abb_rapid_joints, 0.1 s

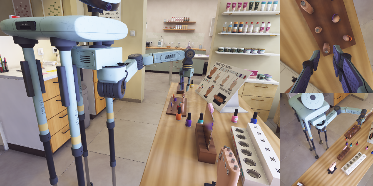R joints -104 100 84 76 81 98 131, 475 543 100, 0 0 -100, -97 25 0, 30. Torso joints 604. Base. Camera 655 -613 451, -40 86 -33, 90 43 2
MoveAbsJ [-104.2,100.1,84.0,76.2,81.4,98.1,131.4], vmax, fine, tool0;
g_MoveTo 29.8;
Set_torso [604.0];
Set_base [0.0,0.0,0.0];

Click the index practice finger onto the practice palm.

MoveAbsJ [-104.3,99.9,84.2,76.5,81.6,97.8,131.4], vmax, fine, tool0;
